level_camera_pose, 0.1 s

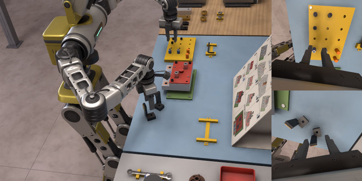R -69 1047 1138, 0 100 0, 31 0 -95, 50. L 62 1051 1613, -1 100 0, 92 0 -38, 28. Base. Camera 2017, -8 65 76, 99 12 0
R483762534500600500531500405050 L515763653499600500592500462028 B500500500

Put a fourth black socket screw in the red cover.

L516766664500600501600500492028
